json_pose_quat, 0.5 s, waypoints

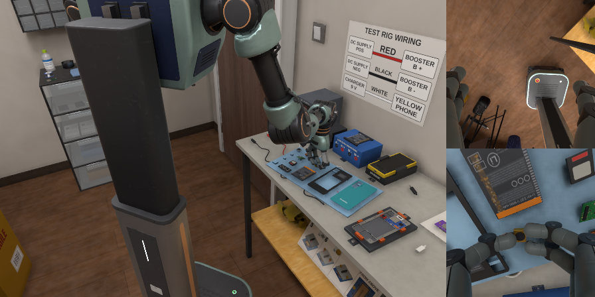R 428 -367 28, 0 0 -100, 73 68 0, 8, tips 0 -13 130, 12 12 131, -12 12 131. L 540 307 251, 0 0 -100, 0 -100 0, 126, tips 0 75 145, 12 -74 147, -12 -74 147. Base. Camera -626 -538 775, 74 41 -54, 45 -89 -6
{"right": {"position": [0.428, -0.367, 0.028], "rotation": [0.001, 0.399, 0.917, 0.001], "gripper": 0.008, "thumb": [0.000, -0.013, 0.130], "index": [0.012, 0.012, 0.131], "middle": [-0.012, 0.012, 0.131]}, "left": {"position": [0.540, 0.307, 0.251], "rotation": [0.000, 1.000, 0.000, -0.001], "gripper": 0.126, "thumb": [0.000, 0.075, 0.145], "index": [0.012, -0.074, 0.147], "middle": [-0.012, -0.074, 0.147]}, "base": [0.000, 0.000, 0.000]}

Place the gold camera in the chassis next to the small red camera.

{"right": {"position": [0.388, -0.427, 0.049], "rotation": [0.000, 0.545, 0.838, 0.000], "gripper": 0.000, "thumb": [0.000, -0.009, 0.128], "index": [0.012, 0.009, 0.130], "middle": [-0.012, 0.008, 0.130]}}
